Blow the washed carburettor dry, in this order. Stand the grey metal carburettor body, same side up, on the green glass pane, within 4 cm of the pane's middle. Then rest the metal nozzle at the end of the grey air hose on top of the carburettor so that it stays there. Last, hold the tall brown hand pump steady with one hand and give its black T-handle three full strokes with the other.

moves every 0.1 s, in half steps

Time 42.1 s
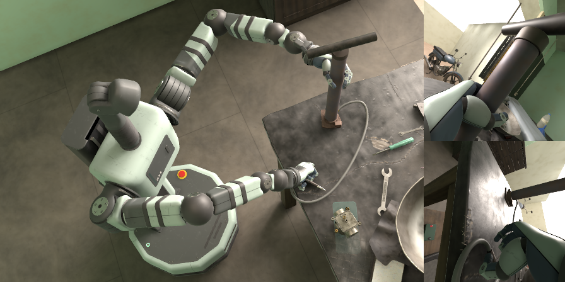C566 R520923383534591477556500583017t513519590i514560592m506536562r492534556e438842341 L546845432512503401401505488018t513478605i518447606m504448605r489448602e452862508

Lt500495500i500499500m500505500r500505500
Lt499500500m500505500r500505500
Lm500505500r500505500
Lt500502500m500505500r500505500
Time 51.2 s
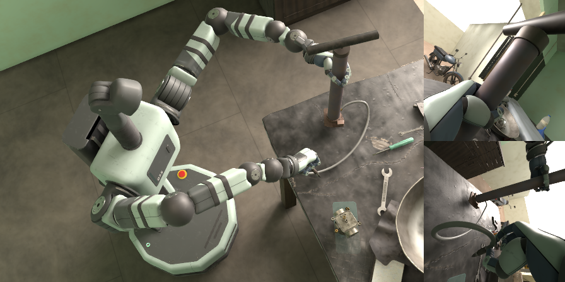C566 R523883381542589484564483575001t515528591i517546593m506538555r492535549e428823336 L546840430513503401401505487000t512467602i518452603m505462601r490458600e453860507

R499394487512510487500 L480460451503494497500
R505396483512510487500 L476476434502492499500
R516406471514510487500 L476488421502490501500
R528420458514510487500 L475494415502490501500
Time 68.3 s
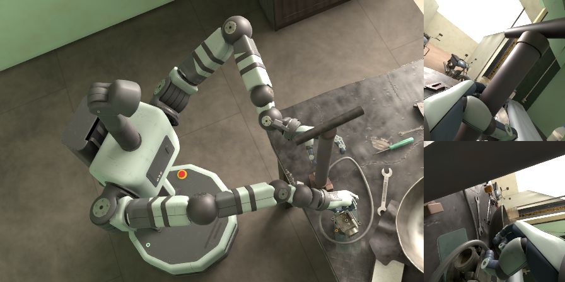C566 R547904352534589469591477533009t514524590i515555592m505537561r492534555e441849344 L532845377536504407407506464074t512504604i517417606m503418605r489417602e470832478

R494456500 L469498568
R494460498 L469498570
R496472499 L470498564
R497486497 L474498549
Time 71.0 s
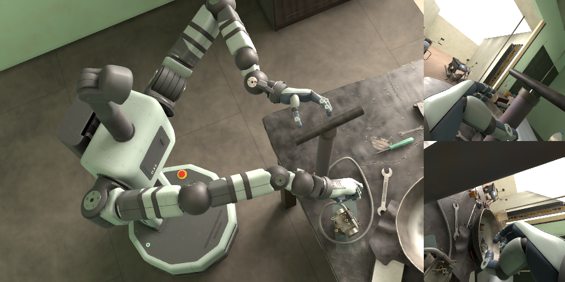C566 R547876353534589469591477533009t514524590i515555592m505537562r492534555e440828345 L524825397537503407407506464075t512505604i517417606m503417605r489416602e460827498

R494456498e501464502 L496456499e502458499
R494458498e501466502 L494458498e502460499
R494458498e503466505 L494458498e502458499
R494458498e503466505 L496458499e502458499
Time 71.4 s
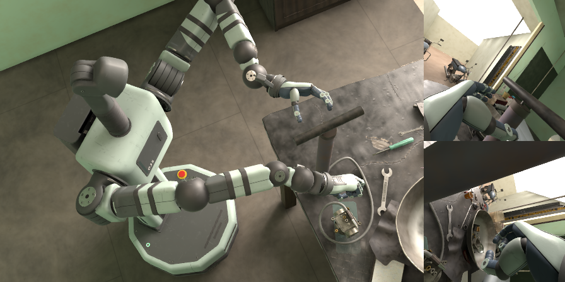C566 R547868353534589469591477533009t514524590i515555592m505537562r492534555e440819345 L524818397536503407407506464075t512505604i517417606m503417605r489416602e460818498

R494464498e503468503 L496462499e502462499
R494476498e503476503 L496474499e504472499
hold
hold
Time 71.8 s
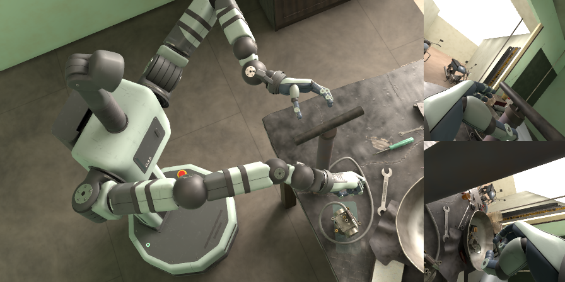C566 R547863353534589469591477533009t514524590i515555592m505537562r492534555e440812345 L524813397536503407407506464075t512505604i517417606m503417605r489416602e460812499

R496498499
hold
hold
hold
Rt500497504i499504505m500499505r500499502
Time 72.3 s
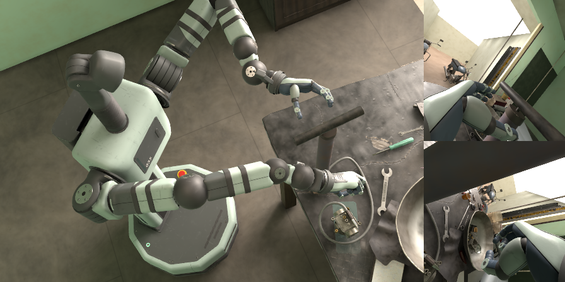C566 R547863353534589469591477533009t514524590i515555592m505537562r492534555e440812345 L524813397536503407407506464075t512505604i517417606m503417605r489416602e460813499

Rt500487512i498515512m499503519r500498513
Rt501476514i500526513m498522537r499508534
Rt499471509i502527507m498542537r498542545
Rt499477502i504516501m499550524r498556534
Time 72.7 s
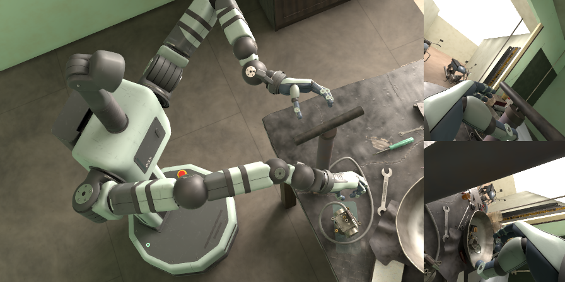C566 R547863353534589469591477533052t515503604i514581606m504553597r491540589e440812345 L524813397536503407407506464075t512505604i517417606m503417605r489416602e460813499

Rt498487499i504508499r499548514
Ri503504499m500518501r500522500
Rr500509498
hold
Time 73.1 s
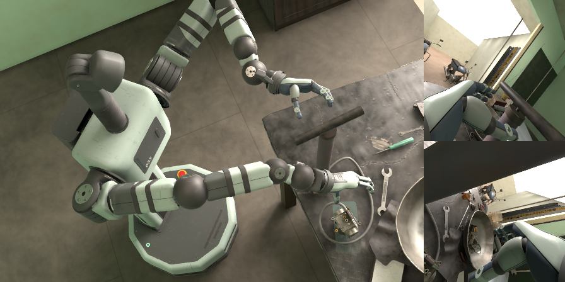C566 R547863353534589469591477533081t513490603i518588604m503589605r490587603e440812345 L524813397536503407407506464075t512505604i517417606m503417605r489416602e460813499

R494498498502500501500t500504501i500498501m500498500r500500499 L498496499501500498500
R487496501513502497500t500501501m500499500r500497500 L504490499507500488500
R481494503526506497500t500508502i500495501m500496500 L512486503513498476500
R479492503533508494500t500502500i500499500m500499499r500499500 L515484504517498469500
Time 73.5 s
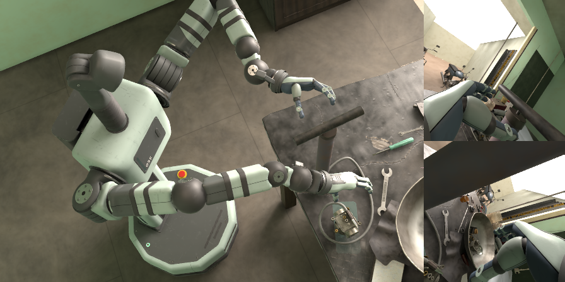C566 R545862354534591477592473529081t513492604i518585605m503588605r490587602e439810340 L526811397537505407408516464075t512505604i517417606m503417605r489416602e460814499

R479492503535508495500m500501500r500499500 L515484504517498467500
R476492504536508495500t500505501i500499500m500499500 L517484507517498467500
R476492504535508495500t500510503i500495502m500497501 L517482507518498465500
R478492504535508495500t500512503i500493502 L517482505518498465500
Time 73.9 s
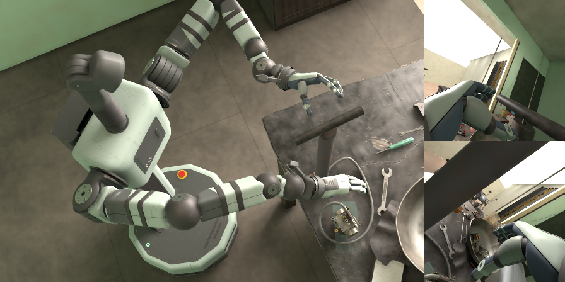C566 R541861355537593499592464515074t513498605i518583606m503586605r490586602e435807329 L530808399540508409416543467075t512505604i517417606m503417605r489416602e461817499

R478494504535508495500t500510501i500494501m500496500 L515484504518498465500
R478496504536508495500t500491498i500504499m500500499 L514484504518498465500
R476496504536508495500 L514486502517498467500
R476494504537508493500m500502500e488524453 L514486502518498465500
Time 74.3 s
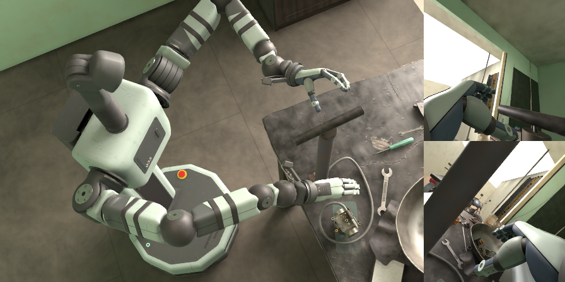C566 R537860357540589521591459498073t513499606i518583606m503584605r490586602e432809319 L534805400543509410430566473075t512505604i517417606m503417605r489416602e463817497

R478494504535508493500e487528455 L512488501520498466500
R478496504535508495500 L510488503519498468500
R478496504535508495500 L508488502517498467500
R476494504536508495500 L506492502518500465500
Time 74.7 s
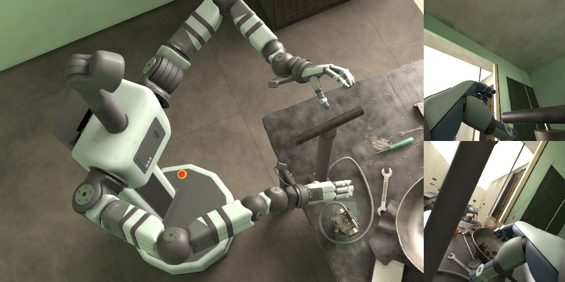C566 R534859359546579541589458481079t513493604i518585606m503585605r490586602e429814310 L537803400547511412450585483075t512505604i517417606m503417605r489416602e465816495

R476496504536508495500 L502494499518500465500
R478496504535508495500 L499496496517498467500
R478498504535508495500 L497498495517498467500
R478498506535508493500 L491504494517498467500
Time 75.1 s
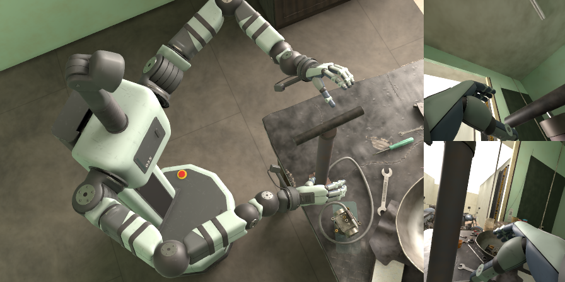C566 R529858361551564557586462465079t513493604i518585606m503585605r490586602e426819303 L538802400550510414473596496075t512505604i517417606m503417605r489416602e467816493

R478498506535508493500 L486508492517498467500
R478498506536508495500 L478512488516498471500
R478498506535506495500 L476512487512500478500
R478498506535508495500 L484508491505500489500
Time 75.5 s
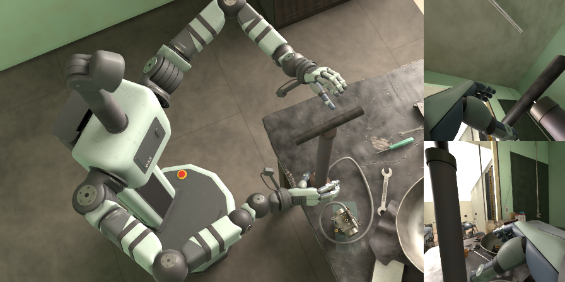C566 R526858363557545568582470451079t513493604i518585606m503585605r490586602e424826299 L535805398553509416494600507075t512505604i517417606m503417605r489416602e468816491

R477498508535508495500e494544490 L492502498501500496500
R477498508535508493500 L496498499
R477498508535508493500
R480496507535508495500
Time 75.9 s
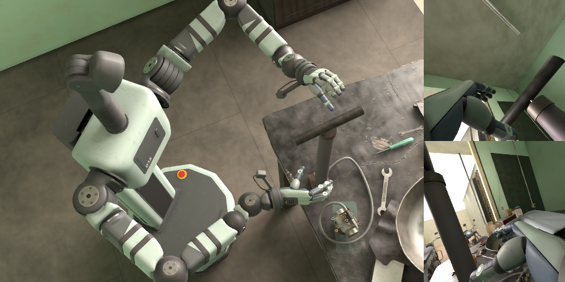C566 R521857365563524574577481439079t513493604i518585606m503585605r490586602e422835297 L535806398553509416495600508075t512505604i517417606m503417605r489416602e469816491

R480498507535508495500
R480498507531506494500
R484500506524506496500
R491498502513504497500
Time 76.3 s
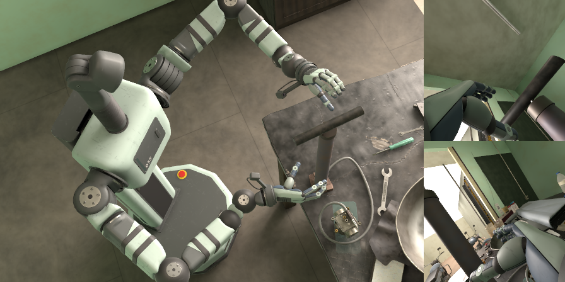C566 R518856367568506573574494433079t513493604i518585606m503585605r490586602e422842298 L535806398553509416495600508075t512505604i517417606m503417605r489416602e469816491

R494498500
hold
hold
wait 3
L494498498
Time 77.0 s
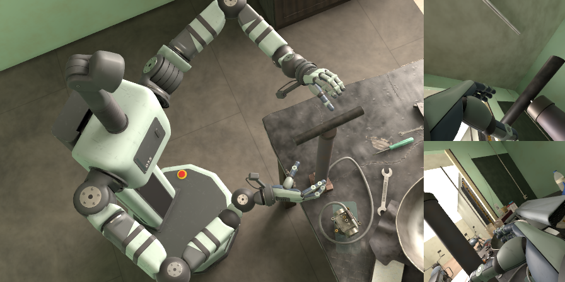C566 R518856367568504573573495432079t513493604i518585606m503585605r490586602e422843298 L535806397553509416495600508075t512505604i517417606m503417605r489416602e469816491

hold
hold
R499498502 L497500497
R508500515 L504502486t500496500i500503500m500504500r500504500
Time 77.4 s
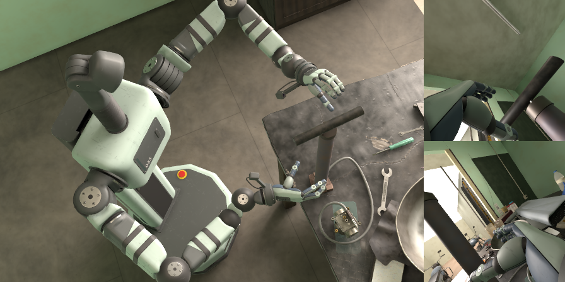C566 R518856367568504573573494432079t513493604i518585606m503585605r490586602e423842298 L535806397553509416495600507075t512505604i517417606m503417605r489416602e469816491

R519500528502498501500 L513504475t500492500i500507500m500507500r500507500
R531500539 L522506464t500490500i500509500m500510500r500510500
R537500547t500502500m500499500r500499500 L525508459t500495500i500510500m500505500r500505500
R535502547t500506500i500497500m500495500r500495500e532514550 L521506460t500496500i500509500m500505500r500505500
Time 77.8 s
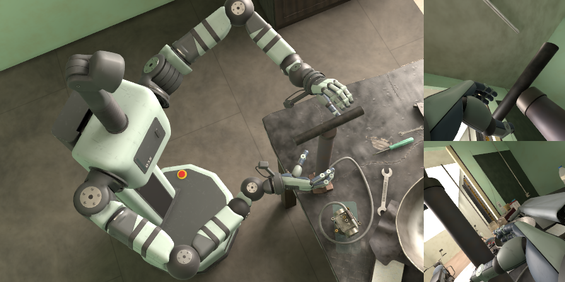C566 R526856377567503574574495433078t513495605i518585606m503585605r490585602e429843306 L540808389553509415495600508057t513496605i517428606m503426605r490425602e474815483

R530500541t500509500i500493500m500492500r500492500e527514547 L518504465500498500500t500495500i500503500m500505500r500505500
R526498534t500504500i500491500m500495500r500495500e522510541 L513502466i500503500r500505500
R525496530t500504500i500498499m500495500r500495500 L513500468t500496500m500504500r500505500
R522498527t500503500i500497500m500496500r500496500 L512500472t500499500i500500499m500501500
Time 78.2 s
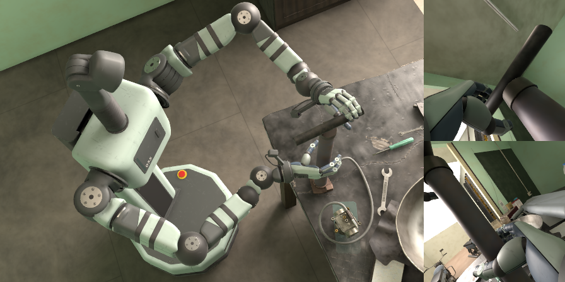C566 R532856384567503574574495433064t513501605i518577606m503578605r490578602e434845315 L544808382553509416495600507048t513491605i517431606m503431605r490431602e478815475

R517500521t500504500i500501500m500499500 L510500478t500491499i500505499m500503499
R510498511t500515500i500492501m500496500 L504500486t500499500i500501500m500501500
Rt500501500i500498500m500499500 Lt500496500i500503500m500502500
Rt500508500i500496500m500496500 Lt500502500i500499500m500500501
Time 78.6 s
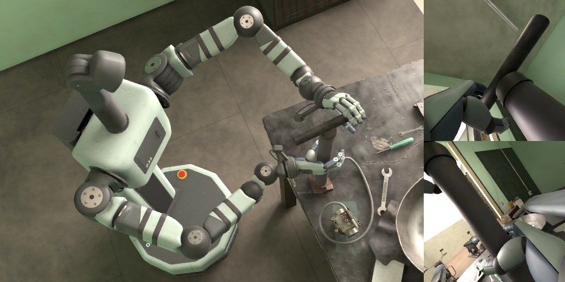C566 R535856387567503574574495433051t513510605i518573606m503575605r490575602e436846319 L546809380553509416495600507042t513488604i517433605m503432605r490432602e480815472

R494498498t500499500i500503499m500499500r500499500 Lt500499500i500502500m500501500r500502500
Rt500503500i500500499m500495500r500495500 Lt500496500i500505500m500505500r500505500
Rt500503500i500497500m500495500 Li500505500
Ri500495500m500495500r500495500 Lt500496500i500505500m500505500r500505500
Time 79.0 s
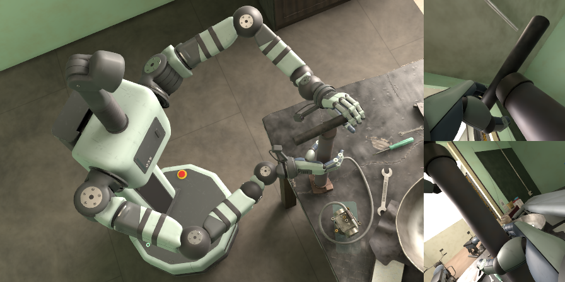C566 R535856387567503574574495433046t513512605i518572605m503570605r490571602e436846319 L545809380553509416495600507035t513484604i517438605m504437605r490436602e480815472

Rt500503500i500495500m500495500r500495500 Lt500496500i500504500m500505500r500505500
Rt500503500i500495500m500495500r500495500 Lt500496500i500504500m500505500r500505500
Rt500503500i500495500m500495500r500495500 Lt500496500i500504500m500505500r500505500
Rt500504500i500495500m500495500r500495500 L496498499t500496500i500504500m500505500r500505500
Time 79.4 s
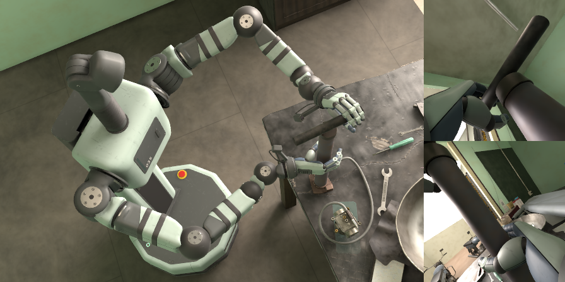C566 R535856387567503574574495433037t513515605i518566605m503564605r490566602e436846319 L545809380553509416495600507025t513480604i517443605m504443605r490442602e480815472

Rt500504500i500495500m500495500r500495500 Lt500496500i500504500m500505500r500505500
Rt500505500i500495500m500494500r500495500 Lt500496500i500504500m500505500r500505500
Rt500505500i500495500m500494500r500495500 Lt500496500i500505500m500505500r500505500
Rt500505500i500495500m500494500r500495500 Lt500496500i500505500m500505500r500505500
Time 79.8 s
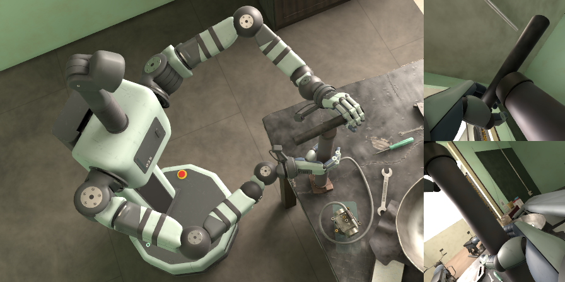C566 R535856387567503574574495433026t513520605i518560605m503557606r490560602e436846319 L545809380553509416495600507015t513476605i517448605m504449605r490448602e480815472

Rt500500499i500495500m500494500r500495500 Lt500496500i500505500m500505500r500505500
Ri500495500m500494500r500495500 Lt500495500i500505500m500505500r500505500
Ri500495500m500494500r500495500 Lt500495500i500502500m500505500r500505500
Rt500499500i500495500m500494500r500495500 Lt500495500i500499500m500506500r500505500
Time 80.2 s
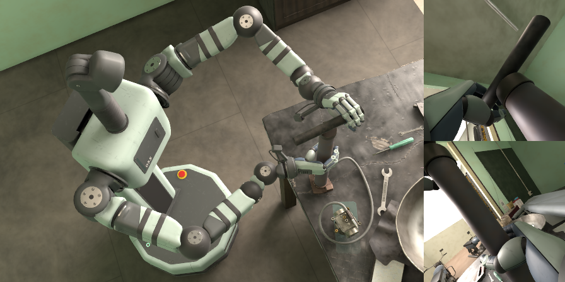C566 R535856387568503574574495433020t513520604i518554605m503550606r490554602e436846319 L545808380553509416495600507005t513471605i517451606m504454606r489453603e480815472

R496498499i500494500m500494500r500495500 Lt500495500r500501500
Ri500494500m500494500r500495500 Lt500495500i500499500
Ri500499499m500494499r500495500 Lt499495500
Rt501512498i499493498m500497498r500493500 Lt500496499i500503499m500502499r500502499
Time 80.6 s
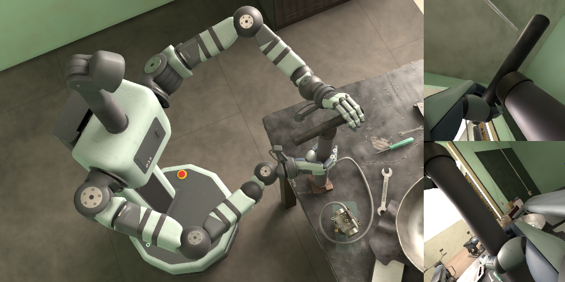C566 R535856387567503574574495433016t513519604i518550605m503543605r490548602e436846319 L545809380553509416495600508000t513465605i517450606m504458606r489453603e480815472

Rt502525493i499488495m500496497 Lt501488495i500509497m500505498r500503499
Rt503532487i499483493m501495496 Lt503478489i499515495m500508496r501504498
Rt503527489r501494497 Lt504473484i499517493m501509495r501505498
Ri499483493m500495498r501492496 Lt503476485i499516492
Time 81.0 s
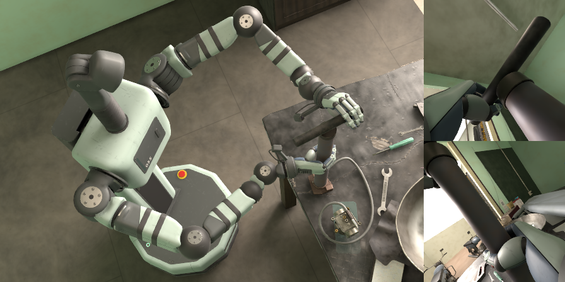C566 R534856387567503574574495433003t513528602i517547604m504539602r490544602e436846319 L545809380553509416495600508000t513458602i518453605m503463603r490457601e480815472

Rt502523491m500497499 Lt504478487i499519491r500502499
Ri498485494r500495498 Lr500502499
Lt504481489m501504498
Rt501526489r500498499
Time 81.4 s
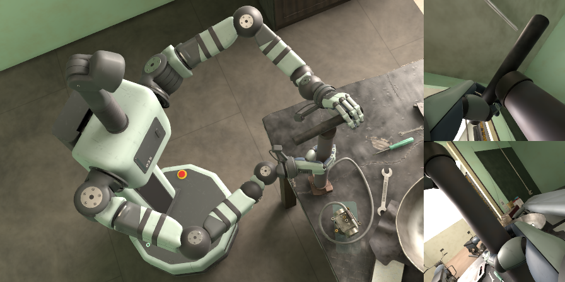C566 R534856387567503574574495433003t512527602i517546603m504538602r489542601e436846319 L545809380553509416495600508000t513457601i518454605m503464603r490457601e480815472

Li498518491
Ri500485494r501496498
hold
hold
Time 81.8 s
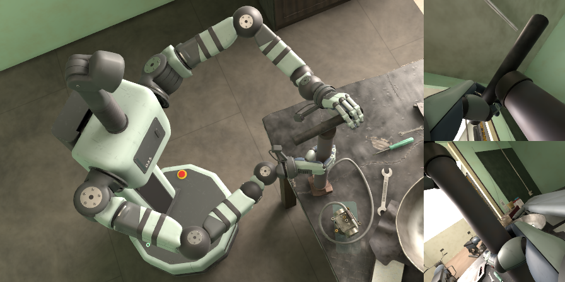C566 R534856387567503574574495433002t512527602i517546603m504538602r489542601e436846319 L545809380553509416495600508000t513457601i518454605m503464603r490457601e480815472

hold
Li498519490
Lt505481489
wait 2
L496490501
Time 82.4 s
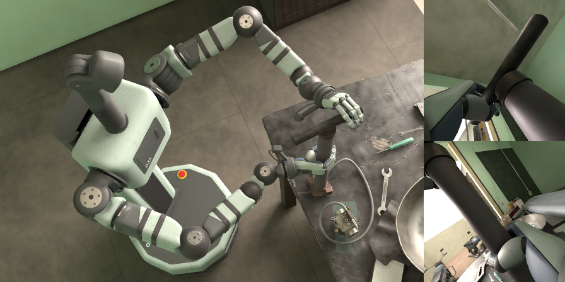C566 R534856387567503574574495433002t512527602i517546603m504538602r489542601e436846319 L545809380553509416495600508000t513457601i518455604m503464603r490457601e480815472

Rt503524491i500486495 L496478501
L496454501m501503499r500501500
L496430501
L491408502
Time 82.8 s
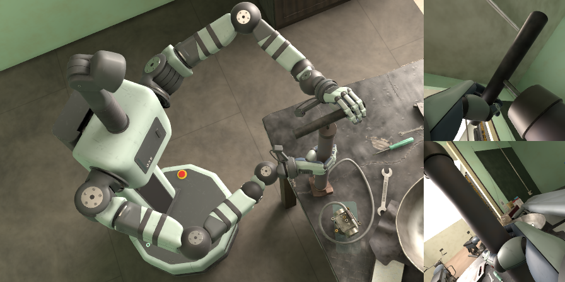C566 R535857387567504574574496433003t514527602i522546604m504537602r490542601e436846319 L546799380553509416495600507000t513457601i518455604m503464603r490458601e478811473

L491394502e486466505
L492386500t506481489
L496386501
L494386500m501505497
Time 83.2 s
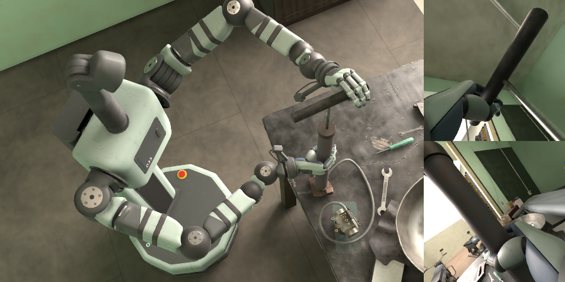C566 R535857387567503574574496433002t514527602i522546604m504537601r490542601e436846319 L546775381554508416495600507000t513457601i518455604m504464603r490458601e474803474

L494384500501502498500r500502500
Ri495485493 L494386500t504479487i498516492
L496388501502500501500
L494390500r501502499
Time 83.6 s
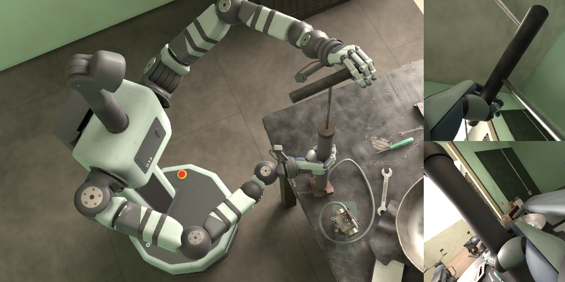C566 R535856387567503574574495433001t513527602i518545603m504537601r489542601e436846319 L546751381553508416496600507000t513456600i520457604m503465603r490460601e471794469

L494394500t504480488i497514493
L495402503
Rt504524490i499487495m500498499 L496420501t504482489
L496444501
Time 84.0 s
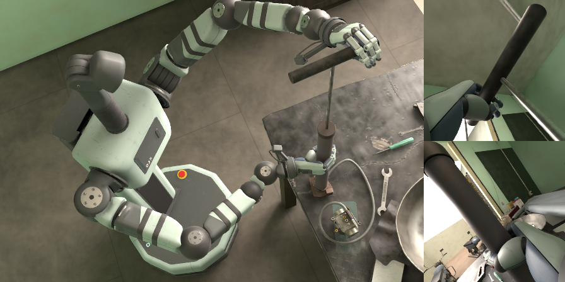C566 R535856387567503574574495433001t513528602i519545603m504537601r490542601e436846319 L545733381553508416496600507000t512454600i517457603m504467601r491461600e469787461

L496466501
L494492500r500499500
L494512500
L494540500
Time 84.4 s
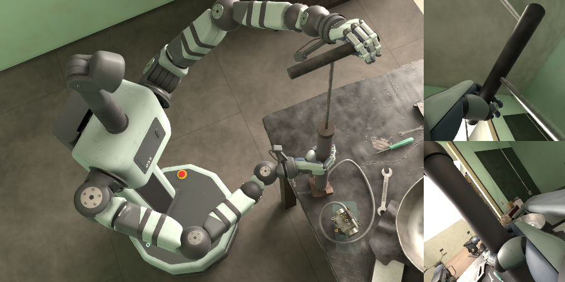C566 R534856387567503574574496433001t514528602i520545603m504537601r490542601e436846319 L545731382553508416496600507000t511454600i517457603m504468601r491461600e469786459

L497566497
L499588496e515534537
L500606494
L500618492t505484490i499514493
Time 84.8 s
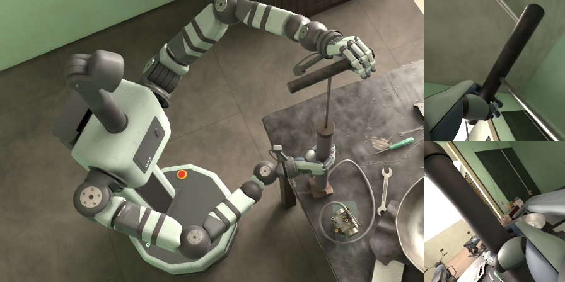C566 R534856387567503574574495433000t514528602i520545603m504537601r490542601e436846319 L545749382553508416496600507000t511453600i517457604m504467601r491460600e470791468

L498622491
Rt502523491r501496498 L498626491
L498626493
L498626493
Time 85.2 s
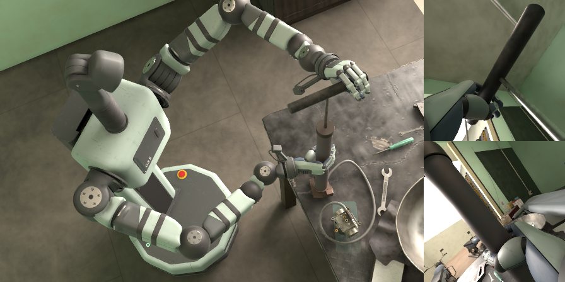C566 R534856387567503574574495433001t513528602i521545603m504537601r490541600e436846319 L545770381553509416496600507000t512453599i518457604m504467601r491460600e473799473

L500626494
L499626496
L497620495e527558493
Ri496486494r500497499 L497606495
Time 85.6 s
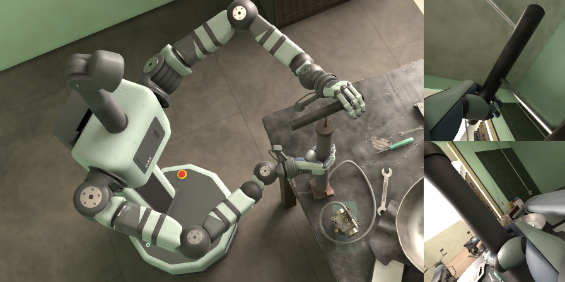C566 R534856387567503574574495433001t513528602i521545603m504537601r490541600e436846319 L545797381553509416496600508000t512453599i518457604m504467601r491460600e477809474

L497588495500498500500
L497566495
L495542497500500500500
L494512498
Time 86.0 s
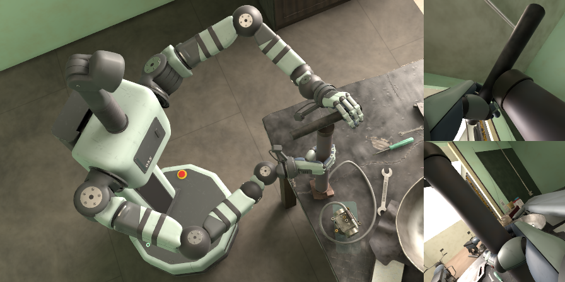C566 R534856387567503574574495433000t512528602i519545603m504537601r489542600e436845319 L546808380553509416495600508000t512453599i518457603m504467601r491460600e480815472

L494486500
L494458500i498513494
L493432502i498512494
Rt504523491i498487495m500498499r501496498 L493410502
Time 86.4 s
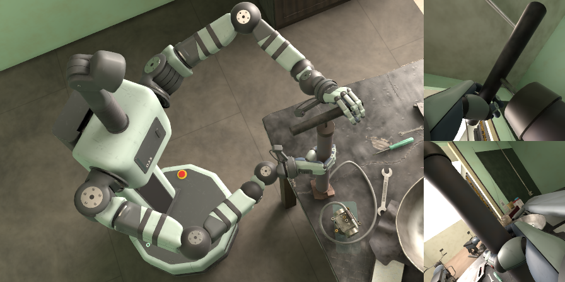C566 R535856387567504574574495433000t512528602i518545603m504537601r489542600e436845319 L546799380553509416495600507000t512453599i520459603m504467601r491460600e478812473

L493396502
L494388500i497508496
L494386500
Ri500488495m500498498r501497499 L494384500502502501500
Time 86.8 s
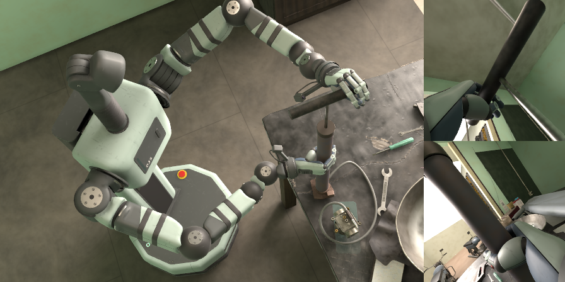C566 R535856387567504574574495433000t513528602i517545603m504536601r490541600e436845319 L546775381553509416495600507000t512452599i519460603m504467601r491460600e474802474

L494384500i497508496
L495386503t504486492e492468477
L495384503i498510495
L495388503t507486492i500510495m500500501
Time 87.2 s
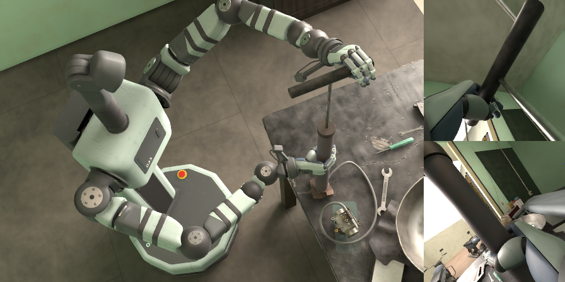C566 R535856387567504574574495433000t514528602i518544603m504536600r491541600e436846319 L546751381553509416495600507000t511452599i518462602m504468601r491460600e471794470

L494392500t506485491i500507496
L494408498i498506497m500501499
L494424498i497504498
Rm500499500r500498499 L496444501t503487492
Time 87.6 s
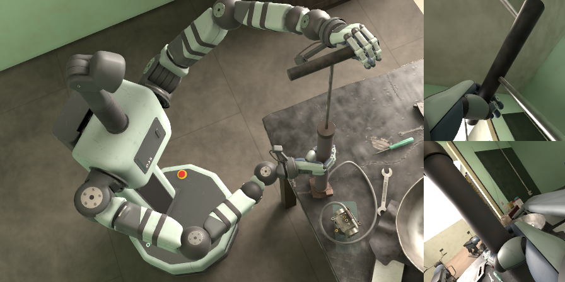C566 R535856387567503574574495433000t514528602i518544603m504536600r491541600e436846319 L545733381553509416495600507000t512451598i517462602m504468601r491460600e469787461

L493466502i499507496
L493490502i499507497
L494512500
L494538498t502488493i498505498
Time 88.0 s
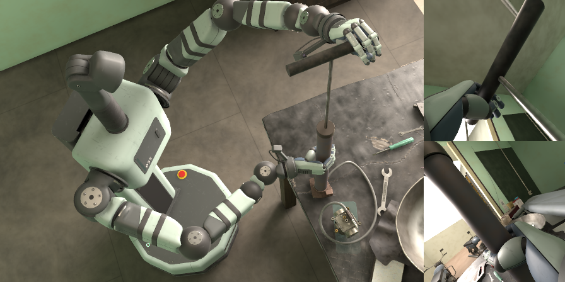C566 R534856387567503574574495433000t514528602i518544603m504536601r490541600e436846319 L545732382553508416495600507000t514450598i520461602m504467601r491460600e469786460

L497564495
L499588496t501489494m500502499
L500608494i497508496
L500620494
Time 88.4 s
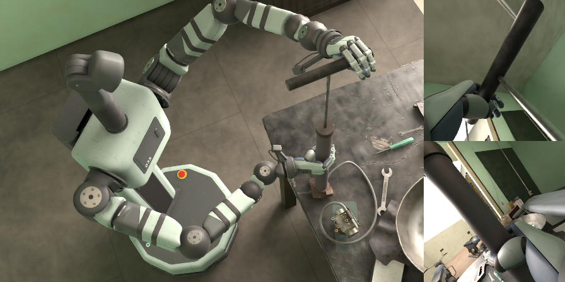C566 R534856387567503574574495433000t514528602i518544603m504536601r490541600e436846319 L545749382553509416495600507000t512449598i519460602m504467601r491460600e470791467

L500624492i497509496e521550529
L500628492i498510495
L500626494
L500628494t504489493
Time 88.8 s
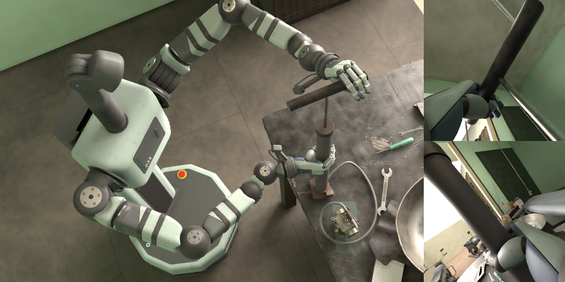C566 R534856387567503574574495433000t513528602i518544603m504536601r490541600e436846319 L545773381553509416495600507000t513450598i519461602m504468601r491460600e473800473

L498626493i498507497m500502499
L499624496t502490494i498506498
L499620496500498500500i498507497
L499608496i499509496
